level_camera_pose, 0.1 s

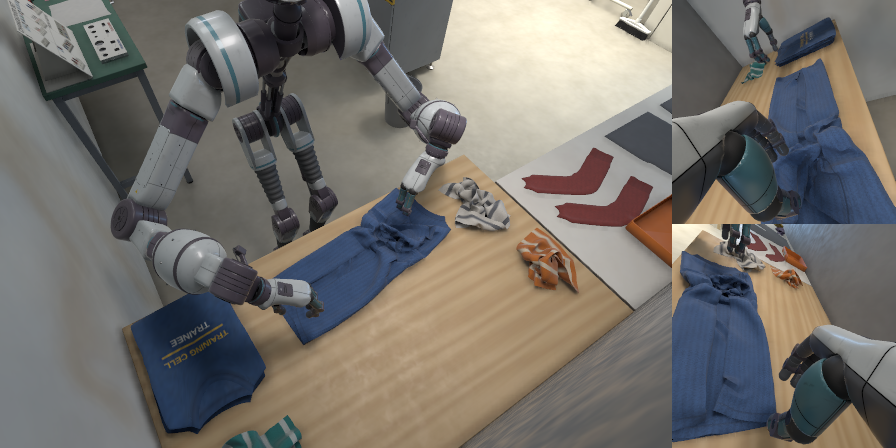R -110 1026 426, 0 100 -1, 100 0 8, 51, tips 21 22 153, 30 93 155, 6 93 155. L 227 1025 787, 0 100 1, 54 -1 84, 55, tips 21 -20 153, 30 -95 154, 6 -96 154. Base. Camera 1971, 0 83 56, 100 0 0
R472756357500600499600500508051t500500500i500500500m500500500 L557756447500600501554499584055t500500500i500500500m500500500 B500500500

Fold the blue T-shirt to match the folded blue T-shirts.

Ri500501500m500501500 L551759443500600500556500583055
